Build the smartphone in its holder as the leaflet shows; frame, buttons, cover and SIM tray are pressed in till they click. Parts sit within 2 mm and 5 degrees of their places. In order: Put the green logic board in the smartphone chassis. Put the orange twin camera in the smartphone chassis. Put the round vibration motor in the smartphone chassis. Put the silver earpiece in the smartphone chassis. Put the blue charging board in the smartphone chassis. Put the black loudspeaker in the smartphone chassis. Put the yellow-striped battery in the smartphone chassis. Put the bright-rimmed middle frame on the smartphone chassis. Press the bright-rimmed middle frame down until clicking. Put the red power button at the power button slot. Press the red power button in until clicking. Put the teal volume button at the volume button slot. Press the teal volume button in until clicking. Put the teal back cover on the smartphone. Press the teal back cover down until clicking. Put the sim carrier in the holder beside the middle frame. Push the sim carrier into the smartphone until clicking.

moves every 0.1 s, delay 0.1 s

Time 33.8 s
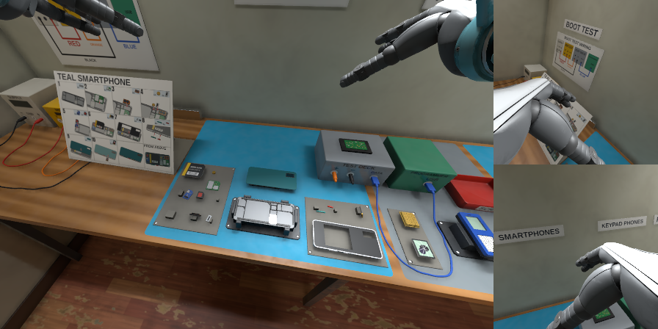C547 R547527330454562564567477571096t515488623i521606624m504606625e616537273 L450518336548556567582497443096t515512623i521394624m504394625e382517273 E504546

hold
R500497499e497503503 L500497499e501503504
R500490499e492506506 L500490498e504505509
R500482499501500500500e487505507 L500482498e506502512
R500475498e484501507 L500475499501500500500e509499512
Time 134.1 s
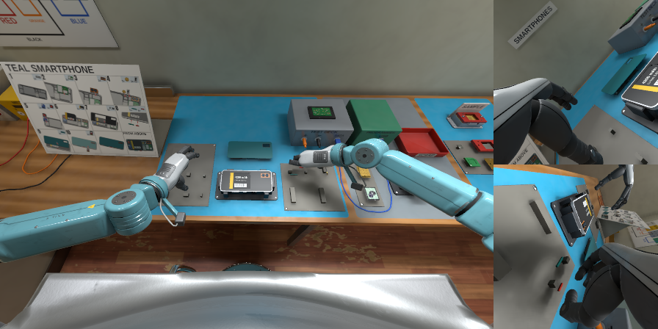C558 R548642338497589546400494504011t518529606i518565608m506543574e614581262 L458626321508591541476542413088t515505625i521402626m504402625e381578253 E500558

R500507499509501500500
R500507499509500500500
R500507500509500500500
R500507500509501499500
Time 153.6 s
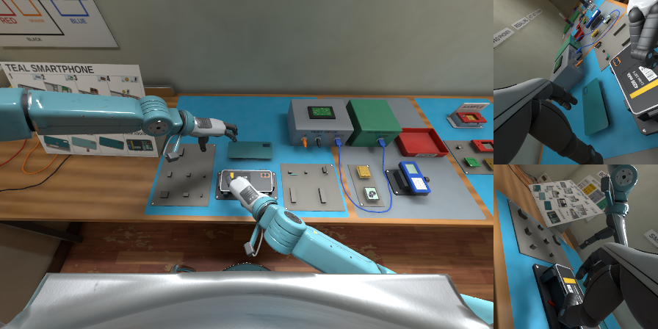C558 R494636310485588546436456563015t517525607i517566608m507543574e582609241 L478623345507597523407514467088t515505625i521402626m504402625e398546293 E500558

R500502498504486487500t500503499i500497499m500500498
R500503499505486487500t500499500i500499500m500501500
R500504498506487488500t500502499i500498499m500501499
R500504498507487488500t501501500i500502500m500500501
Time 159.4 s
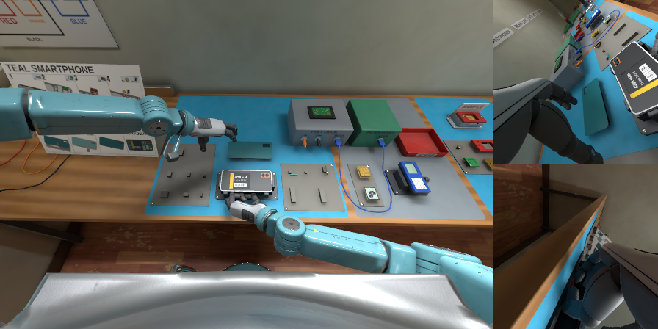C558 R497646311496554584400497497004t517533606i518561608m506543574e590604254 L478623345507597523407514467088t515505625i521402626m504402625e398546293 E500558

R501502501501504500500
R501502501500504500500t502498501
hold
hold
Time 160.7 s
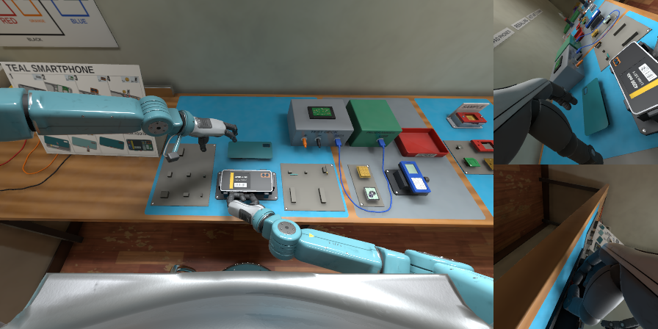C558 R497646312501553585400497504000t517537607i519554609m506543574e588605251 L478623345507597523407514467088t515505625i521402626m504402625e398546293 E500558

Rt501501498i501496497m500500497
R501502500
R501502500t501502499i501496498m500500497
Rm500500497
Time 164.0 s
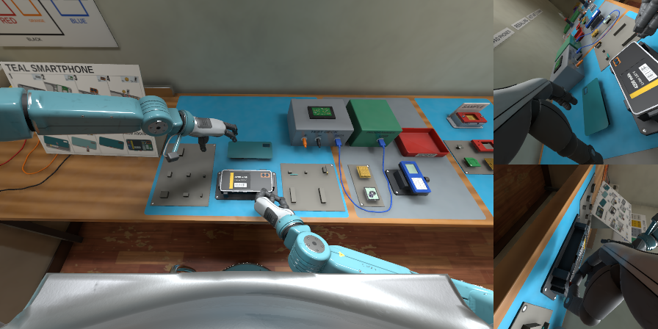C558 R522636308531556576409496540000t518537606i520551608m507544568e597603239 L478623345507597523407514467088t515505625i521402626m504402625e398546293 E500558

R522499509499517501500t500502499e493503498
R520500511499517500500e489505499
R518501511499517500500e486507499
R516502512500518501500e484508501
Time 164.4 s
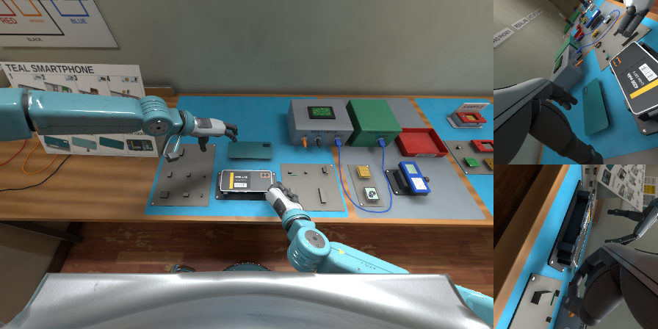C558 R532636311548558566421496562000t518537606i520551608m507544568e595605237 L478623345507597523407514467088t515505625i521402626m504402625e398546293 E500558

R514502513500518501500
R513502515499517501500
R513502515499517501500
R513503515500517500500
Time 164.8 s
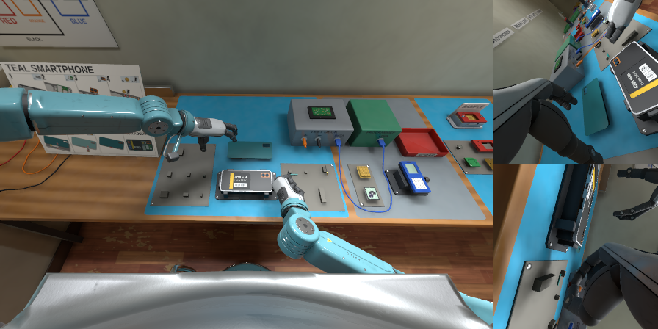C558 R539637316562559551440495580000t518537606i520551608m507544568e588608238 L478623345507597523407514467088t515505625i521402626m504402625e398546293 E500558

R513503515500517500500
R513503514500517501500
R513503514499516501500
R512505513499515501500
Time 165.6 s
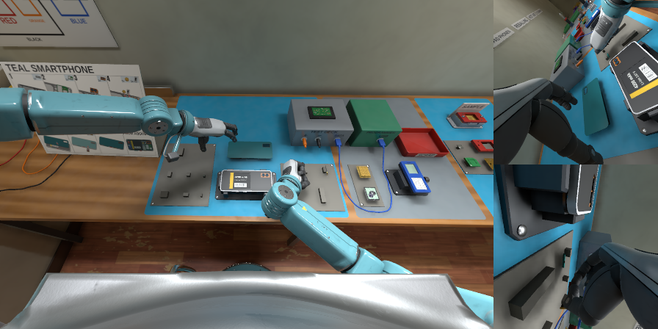C558 R550642326578561517482496598000t518537606i520551608m507544568e571611245 L478623345507597523407514467088t515505625i521402626m504402625e398546293 E500558

R501506502
R501502501500501500500
hold
hold
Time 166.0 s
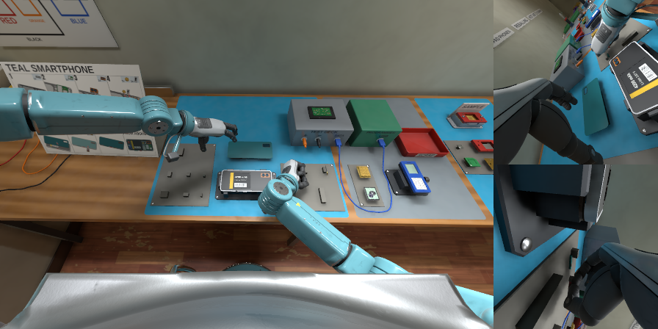C558 R551645327579561512489496599000t518537606i520551608m507544568e568611247 L478623345507597523407514467088t515505625i521402626m504402625e398546293 E500558

R500501500
R500503499500500501500
R500504499
R500504499i500498499
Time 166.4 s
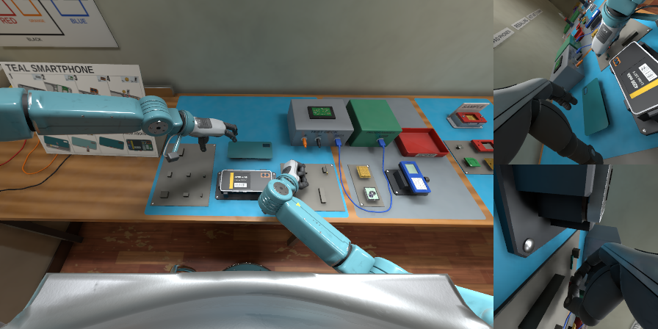C558 R551645326578561511489496599000t518537606i520551608m507544568e568611247 L478623345507597523407514467088t515505625i521402626m504402625e398546293 E500558

Rt500501500i500499500
Rt500499500i500501500
Rt500498500i500502500
Rt500497500i500504500m500500501
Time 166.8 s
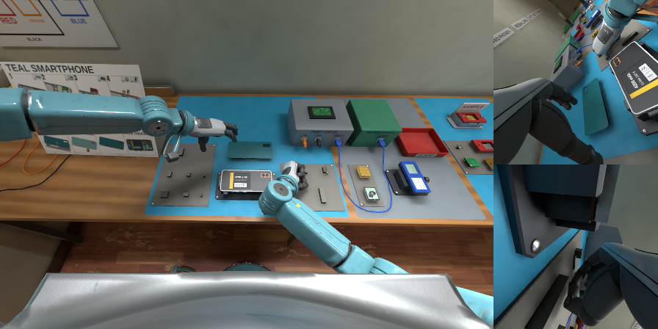C558 R551646326578561511489496599000t518537606i520552608m507544568e568611246 L478623345507597523407514467088t515505625i521402626m504402625e398546293 E500558

Rt500494501i499509500m500500503
Rt500496500m500500504
Rt500499500i499505500m500500504
hold
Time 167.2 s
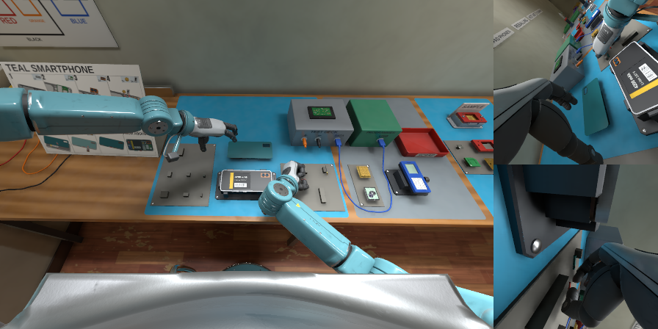C558 R551646326578562511489496599005t518532607i519560608m507544571e568611246 L478623345507597523407514467088t515505625i521402626m504402625e398546293 E500558

R500497500m500500502
R500493500
R500489500500498501500
R500487499500496501500e511499500
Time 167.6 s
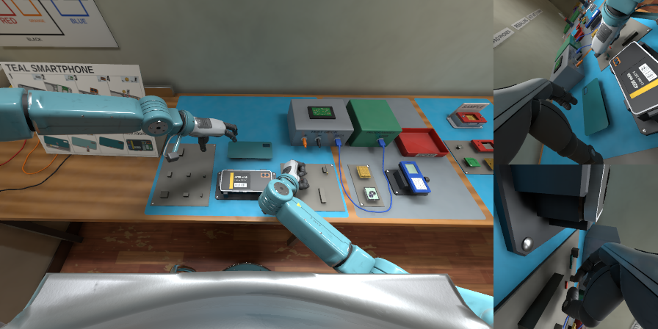C558 R551645326578562511489496599004t518533606i518561608m507544574e568611246 L478623345507597523407514467088t515505625i521402626m504402625e398546293 E500558

R501490499500491502500
R501494499499486504500
R500497498498483505500
R500497498498483505500
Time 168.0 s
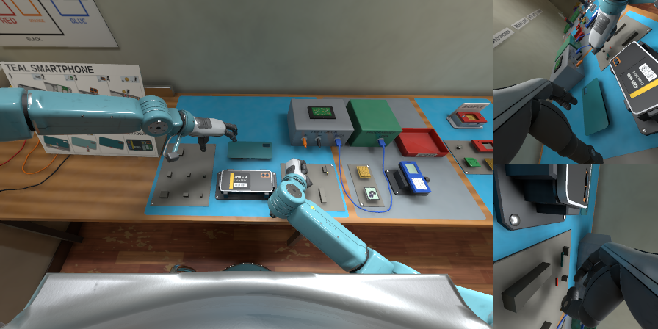C558 R551641326572565523473496596004t518533606i518561608m507544574e576611245 L478623345507597523407514467088t515505625i521402626m504402625e398546293 E500558

R501498499498483505500
R501498499498482505500
R500498499498482504500
R501499499498482504500
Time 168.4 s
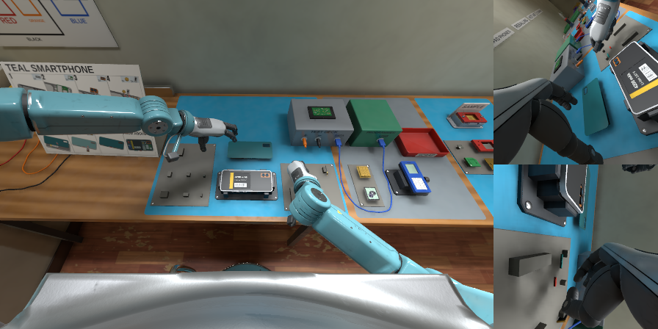C558 R550640326561570536452496588004t518533606i518561608m507544574e589607242 L478623345507597523407515467088t515505625i521402626m504402625e398546293 E500558

R501499499497482504500
R501499499496482504500
R501499500496482504500
R501500500496482504500
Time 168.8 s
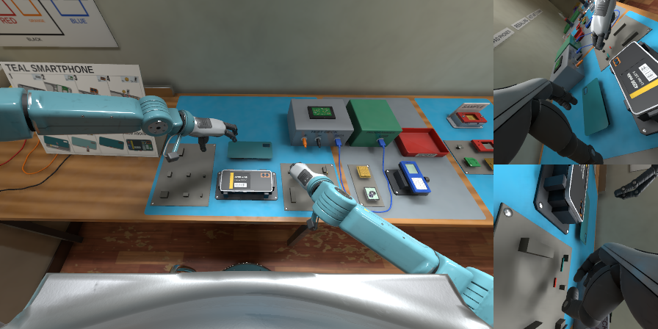C558 R550640326544576549429496570004t518533606i518561608m507544574e602600242 L478623345507597523407514467088t515505625i521402626m504402625e398546293 E500558

R501500500496482503500
R501500500496482503500
R501500500495482503500
R501500500495482503500
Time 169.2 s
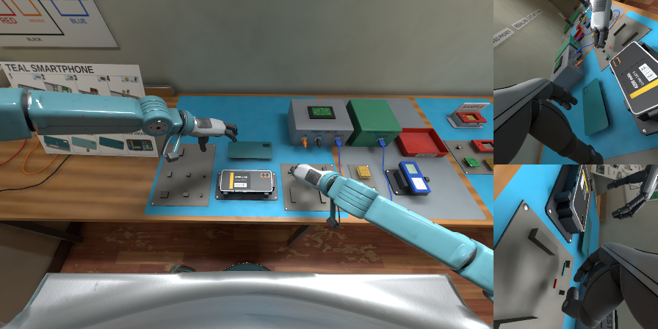C558 R549640326527580554413496549004t518533606i518561608m507544574e613591245 L478623345507597523407514467088t515505625i521402626m504402625e398546293 E500558

R501501500495482502500
R500501500495482502500
R500501500494482502500
R501501500494482501500
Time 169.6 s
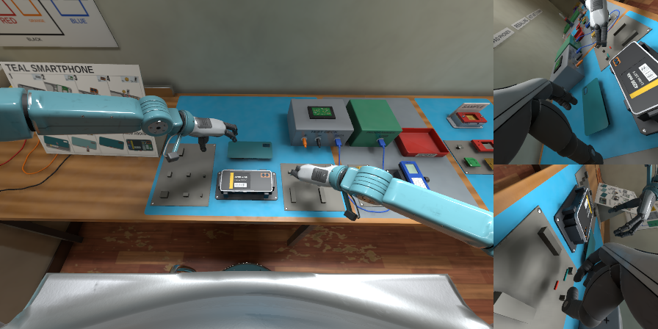C558 R549640326510584553403496524004t518533606i518561608m507544574e620579253 L478623345507597523407514467088t515505625i521402626m504402625e398546293 E500558

R501501501494483501500
R501502501495484501500t500497500i499503500
R501502501496487500500t500496500i499504500e499481520
R500502500497491500500
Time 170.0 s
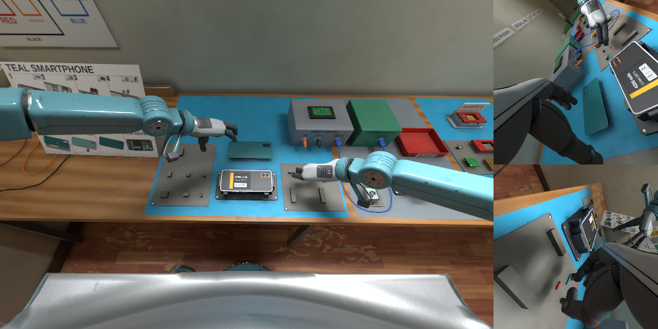C558 R549641326497588547400497501007t518532606i518562608m507544574e623568263 L478623345507597523407514467088t515505625i521402626m504402625e398546293 E500558

R499502500498494500500
hold
hold
hold
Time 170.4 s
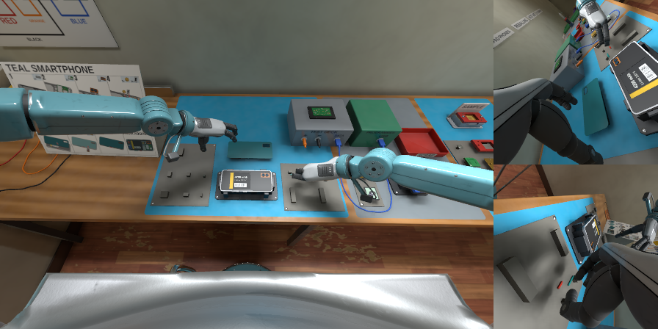C558 R549642327494589545400497494010t518529606i517565608m507544574e622565266 L478623345507597523407514467088t515505625i521402626m504402625e398546293 E500558

hold
hold
R499500499
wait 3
R500502500504500500500
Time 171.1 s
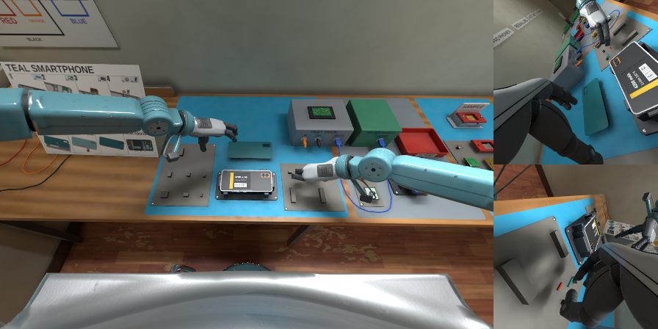C558 R548642326494589545400497494010t518529606i517565608m507544574e622566266 L478623345507597523407514467088t515505625i521402626m504402625e398546293 E500558

R500504500507501500500
R500504499509501501500
R500504498510500501500
R500504498510500500500
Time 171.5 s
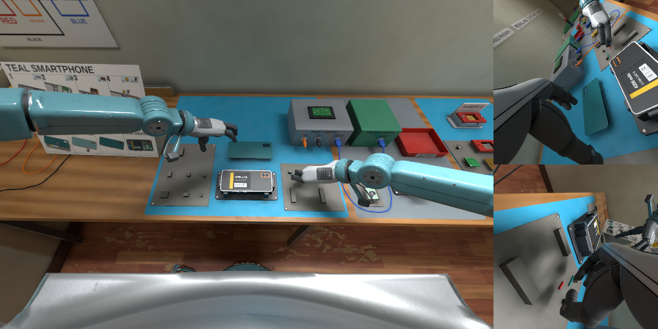C558 R548643326494585552400497494010t518529606i517565608m507544574e623567264 L478623345507597523407514467088t515505625i521402626m504402625e398546293 E500558

R499504499510501500500
R500505499510501501500
R500505499511501501500
R500505500511501500500
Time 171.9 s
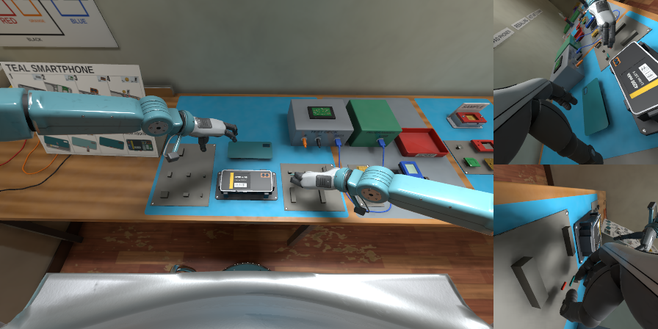C558 R548644326494576564400497494010t518529606i517565608m507544574e623572258 L478623345507597523407514467088t515505625i521402626m504402625e398546293 E500558

R500505499509501500500
R500507500507501500500
R500508500504500500500
R500505500502500500500
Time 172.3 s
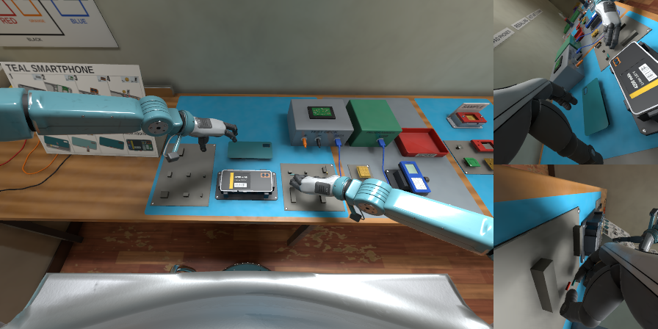C558 R548646326495567574400497495010t518529606i517565608m507544574e621579251 L478623345507597523407514467088t515505625i521402626m504402625e398546293 E500558

R500502500
hold
Rt501502501i501497500
Rt501505501i501495500
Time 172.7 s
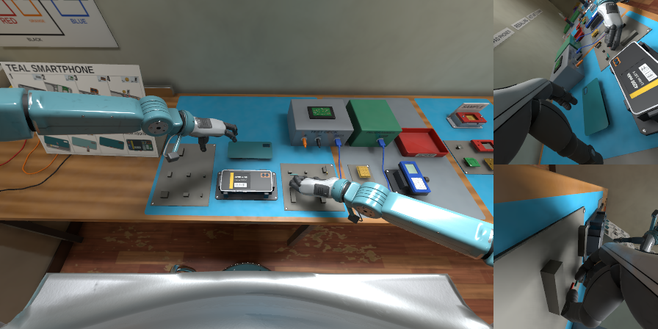C558 R548647327494566575400497495010t517529606i517565608m507544574e620581250 L478623345507597523407514467088t515505625i521402626m504402625e398546293 E500558

Ri501495500
Rt501503500i500495500
Ri500495500
Rt501502500i501495500
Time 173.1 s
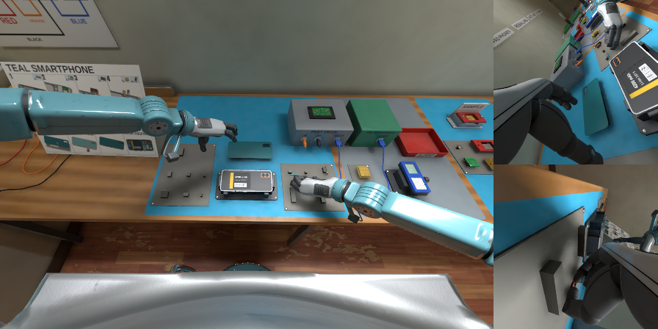C558 R548647327494566575400497495003t517534607i518559608m507544574e620581250 L478623345507597523407514467088t515505625i521402626m504402625e398546293 E500558

Rt501499499i501498499
Rt501501498i501497497m500500498
Rm500500497
Rt500504498i500496498m500500497
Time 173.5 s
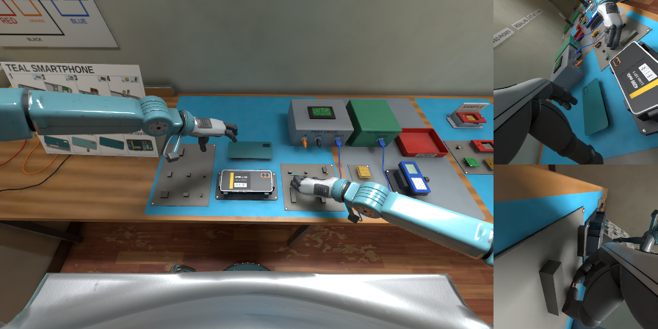C558 R548647327494566575400497495003t517533606i519558608m507544573e620581250 L478623345507597523407514467088t515505625i521402626m504402625e398546293 E500558

Rt500503499m500500497
Rm500500497
Rt501503499m500500497
R501501500
R501497500m500500497
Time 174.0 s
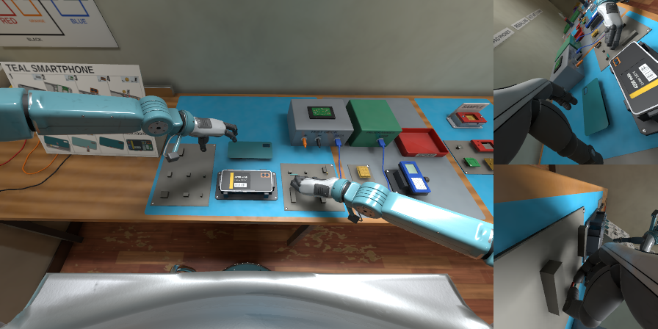C558 R548647327494566575400497495003t517533606i518558608m507544568e620581250 L478623345507597523407514467088t515505625i521402626m504402625e398546293 E500558

R500492500
R498482500t500502499i500497499
R494474498
R485466495m500500501
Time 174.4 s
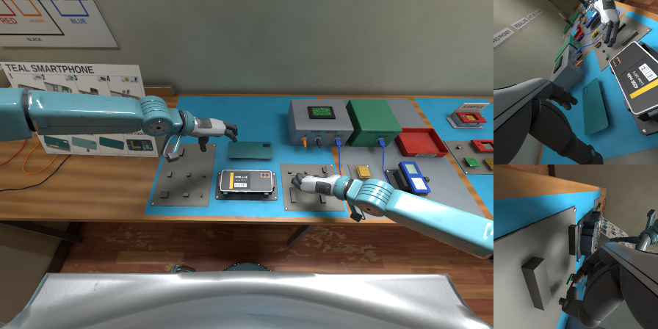C558 R548642326495566575400497495003t518533607i518558608m507544566e622579249 L478623345507597523407514467088t515505625i521402626m504402625e398546293 E500558

R474462491501500500500m500500502
R463467488502500499500
R455477486502500499500
R451487485502500499500
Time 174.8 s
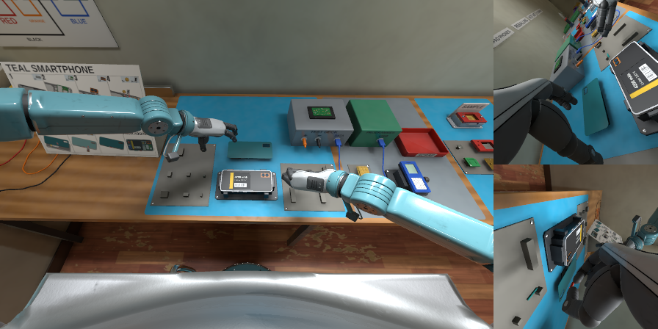C558 R535628322495565576400498495003t518533607i518558608m507544567e620582247 L478623345507597523407514467088t515505625i521402626m504402625e398546293 E500558

R449495484503500500500
R449504482503499500500
R449510483
R453519484502500499500
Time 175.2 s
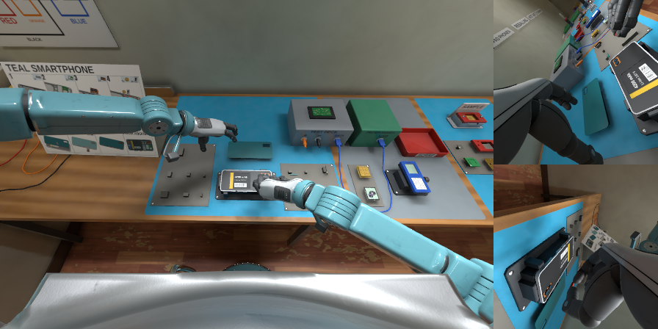C558 R514627315495562578400499495003t518533607i518558608m507544567e604598245 L478623345507597523407514467088t515505625i521402626m504402625e398546293 E500558

R459526486
R473526490
R486521495501499500500
R495514498
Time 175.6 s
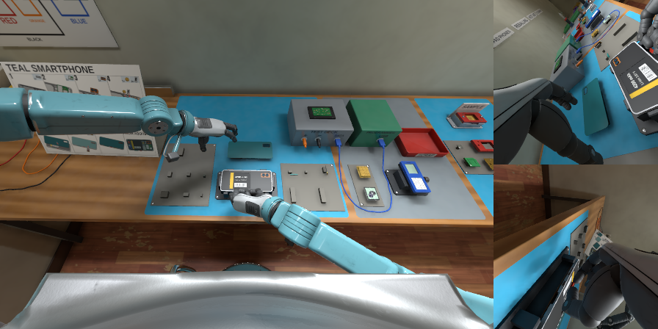C558 R500636310496561579400500495003t518533607i518558608m507544567e588608240 L478623345507597523407514467088t515505625i521402626m504402625e398546293 E500558

R498507499
hold
hold
hold
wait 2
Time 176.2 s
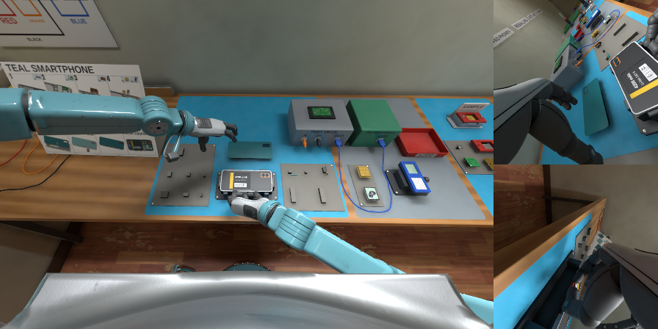C558 R498639310495560580400500494003t518533607i518558608m507544567e586608239 L478623345507597523407514467088t515505625i521402626m504402625e398546293 E500558

R501500501
hold
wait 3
R500500500499500499500
R500500501
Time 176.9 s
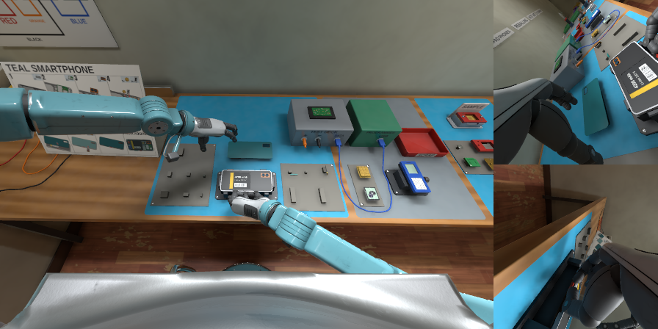C558 R499640310496561579400500494003t518533607i518558608m507544567e587608239 L478623345507597523407514467088t515505625i521402626m504402625e398546293 E500558

hold
hold
R500500500499500500500
R500500501499500499500
hold
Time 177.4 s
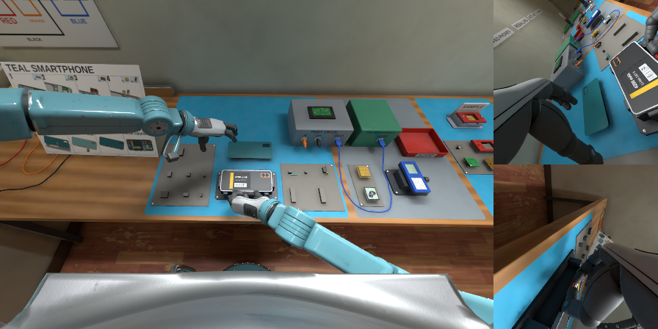C558 R499639310496561579400501494003t518533607i518558608m507544567e586608240 L478623345507597523407514467088t515505625i521402626m504402625e398546293 E500558

hold
R500499501499500500500
R500499502
R500500502
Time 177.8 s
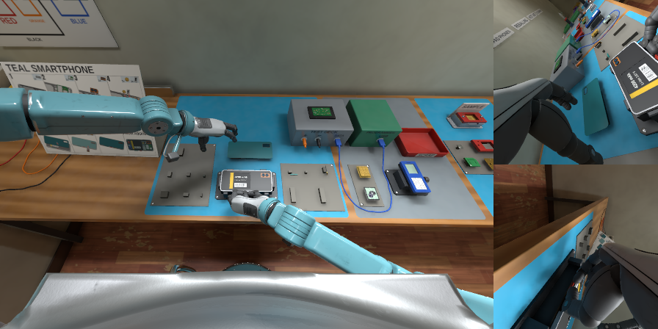C558 R499640310496562578400501494003t518533607i518558608m507544567e586608241 L478623345507597523407514467088t515505625i521402626m504402625e398546293 E500558

Ri500497499
hold
hold
Ri500498499m500500501
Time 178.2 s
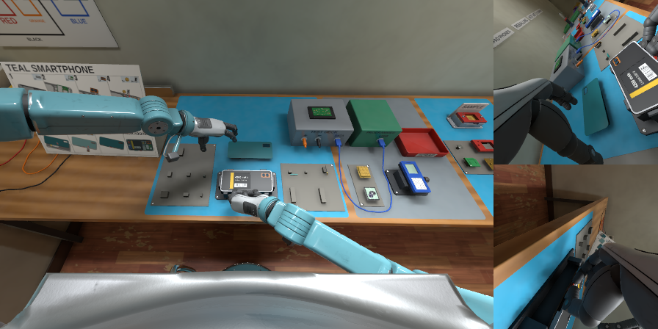C558 R498639311496562578400501494000t517535606i519556608m507544567e586608241 L478623345507597523407514467088t515505625i521402626m504402625e398546293 E500558

R501500501t500499500i500501499m500499503
Rt500497501i499505500m499499504
Rt500496501i499506500m499499504
Rm500500502
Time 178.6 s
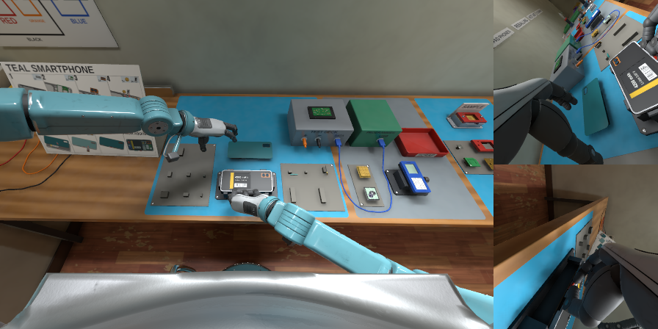C558 R499639311497562578400501494001t517535605i518558608m507543570e586608241 L478623345507597523407514467088t515505625i521402626m504402625e398546293 E500558

Rm500500502
Rm500501502
hold
hold
hold
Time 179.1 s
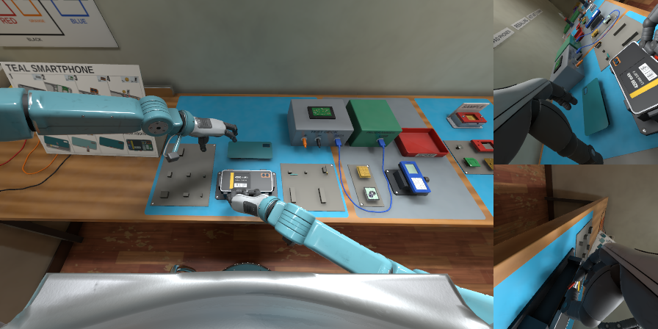C558 R499639311496562578400501494006t517532606i518563608m506543574e586608241 L478623345507597523407514467088t515505625i521402626m504402625e398546293 E500558

R500497500
R501494499
R503495500
R505498501
hold
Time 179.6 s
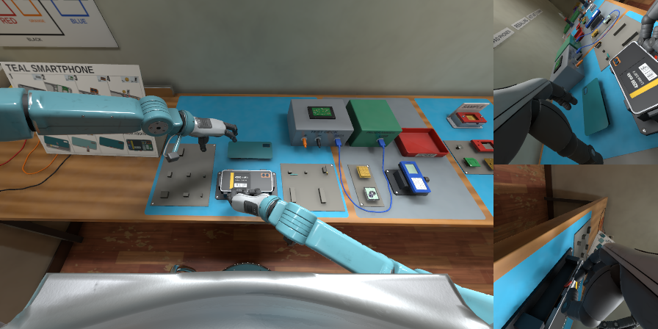C558 R499638311496563578400501494007t517532606i518563608m506544574e587608242 L478623345507597523407514467088t515505625i521402626m504402625e398546293 E500558

R501501501
R500502500
R500502500
hold
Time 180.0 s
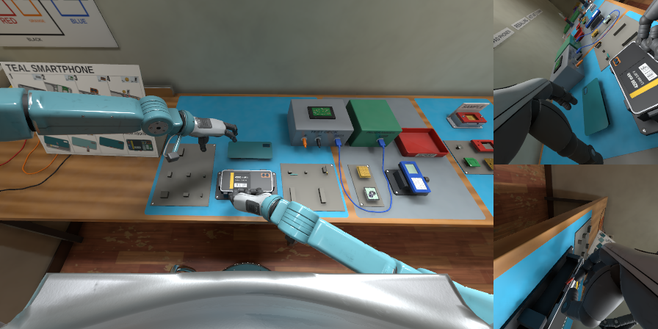C558 R500638312496562578400501494007t517532606i518563608m506544574e588607242 L478623345507597523407514467088t515505625i521402626m504402625e398546293 E500558

hold
hold
hold
R500501500
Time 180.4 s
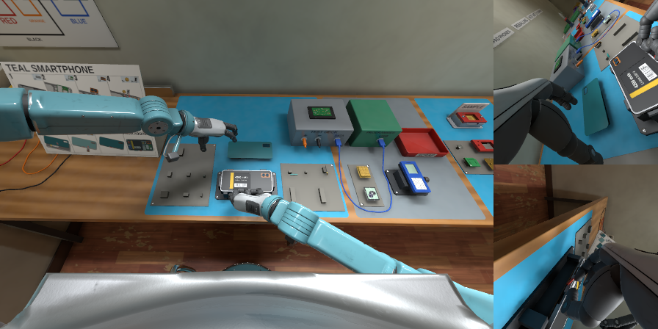C558 R500638311496562578400501494007t517532606i518563608m506544574e588607242 L478623345507597523407514467088t515505625i521402626m504402625e398546293 E500558

R501501500
hold
R501501500
hold
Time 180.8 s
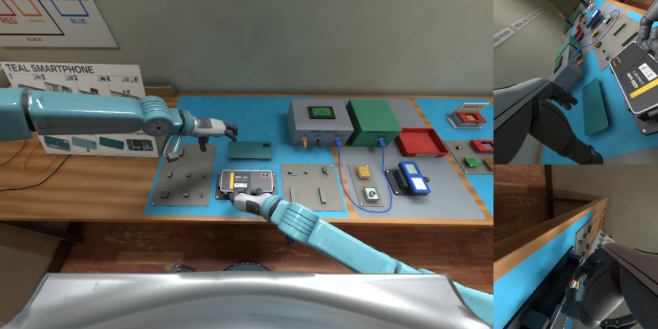C558 R500638311496562578400501494007t517532606i518563608m506544574e588607242 L478623345507597523407514467088t515505625i521402626m504402625e398546293 E500558

hold
Ri500498499
hold
hold
